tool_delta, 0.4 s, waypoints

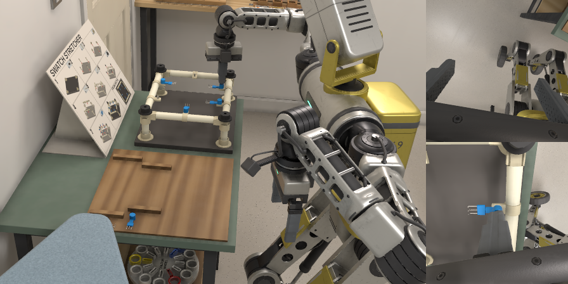R 70 782 1637, 0 100 0, 99 0 16, 0. L 175 696 850, 0 100 0, -11 0 99, 110. Base. Camera 920, 3 53 85, 100 -5 0

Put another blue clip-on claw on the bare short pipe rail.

R435460486500499464500 L500500500
